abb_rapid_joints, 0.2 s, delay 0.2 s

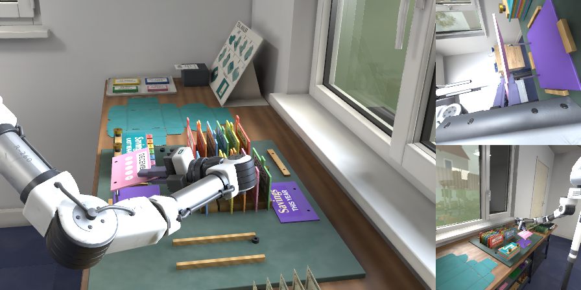R joints 51 57 -92 91 133 -108 -13, 564 110 129, -84 50 -22, 26 0 -97, 4. Torso joints 671. Base. Camera 540 -859 627, 17 90 -40, 98 -18 2
MoveAbsJ [50.9,57.4,-92.0,90.6,133.4,-107.6,-13.1], vmax, fine, tool0;
g_MoveTo 3.7;
Set_torso [671.4];
Set_base [0.0,0.0,0.0];

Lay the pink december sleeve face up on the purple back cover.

MoveAbsJ [50.5,57.6,-92.9,89.8,133.3,-107.1,-14.3], vmax, fine, tool0;
g_MoveTo 0.0;
